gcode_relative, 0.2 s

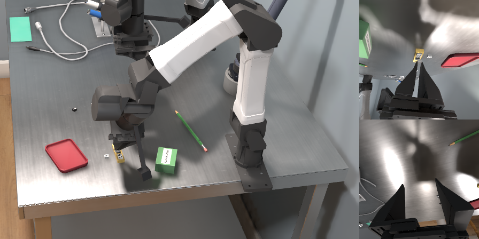R 269 1 102, -3 0 -100, -5 100 0, 75. L 370 269 32, 19 -59 -79, 98 15 12, 9. Camera 492 1324 939, -19 -77 -61, -98 17 9

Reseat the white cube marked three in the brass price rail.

T2 G91 G1 X-0.3 Y2.1 Z-0.9 A0.0 B0.2 C0.4 S0.0
